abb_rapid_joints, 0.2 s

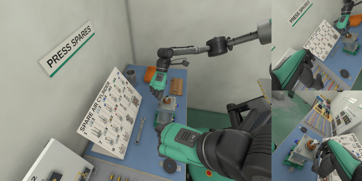R joints 53 17 -47 78 71 -77 -42, 514 6 185, -1 0 -100, 15 99 0, 7, tips 18 31 106, 18 62 108, 6 43 73, -9 40 64, -21 38 58. L joints 46 87 -30 118 91 -67 6, 439 322 362, 1 0 -100, -91 42 -1, 32, tips 16 -15 108, 16 -79 108, 6 -43 74, -10 -40 66, -21 -39 59. Torso joints 358. Base. Camera 475 452 729, 25 -63 -74, -96 -26 -10
T_ROB_R: MoveAbsJ [52.6,17.4,-46.8,77.5,70.8,-77.2,-41.6], vmax, fine, tool0;
T_ROB_R: g_MoveTo 6.6;
T_ROB_R: Set_thumb [18.0,31.1,106.3];
T_ROB_R: Set_index [18.2,61.8,108.1];
T_ROB_R: Set_middle [6.4,43.4,73.4];
T_ROB_R: Set_ring [-9.5,40.2,64.2];
T_ROB_R: Set_little [-21.4,38.4,58.2];
T_ROB_L: MoveAbsJ [45.7,86.9,-29.6,117.5,90.8,-66.6,5.6], vmax, fine, tool0;
T_ROB_L: g_MoveTo 31.6;
T_ROB_L: Set_thumb [15.9,-14.5,107.6];
T_ROB_L: Set_index [15.8,-78.8,107.7];
T_ROB_L: Set_middle [6.3,-43.5,74.1];
T_ROB_L: Set_ring [-9.5,-39.9,66.1];
T_ROB_L: Set_little [-21.4,-39.1,59.5];
Set_torso [358.2];
Set_base [0.0,0.0,0.0];

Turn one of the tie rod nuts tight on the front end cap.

T_ROB_R: MoveAbsJ [56.1,14.1,-47.2,68.9,77.4,-82.8,-57.8], vmax, fine, tool0;
T_ROB_R: g_MoveTo 1.0;
T_ROB_R: Set_thumb [17.0,34.3,106.4];
T_ROB_R: Set_index [18.7,56.7,108.0];
T_ROB_R: Set_middle [6.4,43.5,73.7];
T_ROB_R: Set_ring [-9.5,40.7,66.3];
T_ROB_R: Set_little [-21.1,38.9,59.3];
T_ROB_L: MoveAbsJ [45.7,86.9,-29.6,117.6,90.9,-66.6,5.6], vmax, fine, tool0;
T_ROB_L: Set_index [15.5,-78.9,107.7];
T_ROB_L: Set_middle [6.3,-43.5,74.2];
T_ROB_L: Set_ring [-9.6,-39.8,66.1];
T_ROB_L: Set_little [-21.2,-39.1,59.5];
Set_base [0.0,-0.1,0.0];
